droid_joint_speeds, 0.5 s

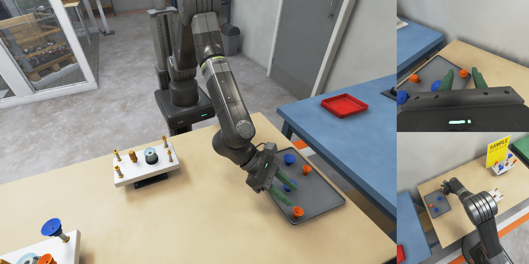R joints 4 52 72 81 34 76, 756 59 961, 68 50 -53, 59 -81 0, 44. Torso joints 489. Base. Camera 960 -266 1479, -71 25 -66, 39 92 -6

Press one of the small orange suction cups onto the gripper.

[-0.03, 0.07, -0.06, 0.02, -0.02, -0.01, 0.60, 0.000, 0.000, 0.000, 0.000]
